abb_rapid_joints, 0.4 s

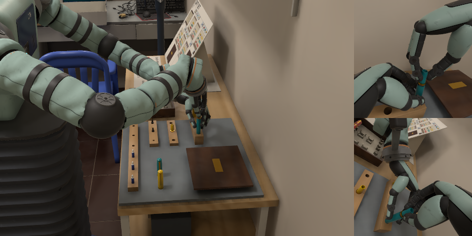R joints 63 42 -56 87 91 -60 4, 552 -63 110, 8 4 -100, 47 88 7, 1, tips 11 32 103, 20 47 104, 5 43 105. L joints 49 27 -56 83 43 -31 93, 551 -55 67, -1 -82 -58, -100 1 0, 8, tips 13 -29 105, 21 -49 107, 5 -50 106. Torso joints 286. Base. Camera 391 -1082 661, 8 87 -48, 100 -9 0
T_ROB_R: MoveAbsJ [62.9,41.8,-56.2,86.9,91.1,-60.0,4.0], vmax, fine, tool0;
T_ROB_R: g_MoveTo 0.8;
T_ROB_R: Set_thumb [11.4,31.6,103.5];
T_ROB_R: Set_index [19.6,47.0,104.5];
T_ROB_R: Set_middle [5.2,43.1,104.6];
T_ROB_L: MoveAbsJ [48.9,26.8,-55.5,82.7,42.8,-30.5,92.7], vmax, fine, tool0;
T_ROB_L: g_MoveTo 7.5;
T_ROB_L: Set_thumb [12.9,-29.3,105.2];
T_ROB_L: Set_index [21.4,-48.9,106.9];
T_ROB_L: Set_middle [5.4,-50.0,105.9];
Set_torso [285.8];
Set_base [0.0,0.0,0.0];

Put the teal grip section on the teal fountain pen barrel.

T_ROB_R: MoveAbsJ [62.1,36.4,-58.8,98.2,56.8,-86.3,81.2], vmax, fine, tool0;
T_ROB_R: g_MoveTo 0.0;
T_ROB_R: Set_thumb [12.2,37.1,101.8];
T_ROB_R: Set_index [18.8,44.0,103.5];
T_ROB_R: Set_middle [4.7,41.0,102.7];
T_ROB_L: MoveAbsJ [48.9,26.8,-55.6,82.6,42.9,-30.4,92.6], vmax, fine, tool0;
T_ROB_L: g_MoveTo 0.0;
T_ROB_L: Set_thumb [13.1,-41.2,101.4];
T_ROB_L: Set_index [18.4,-38.3,103.5];
T_ROB_L: Set_middle [5.0,-45.3,103.5];
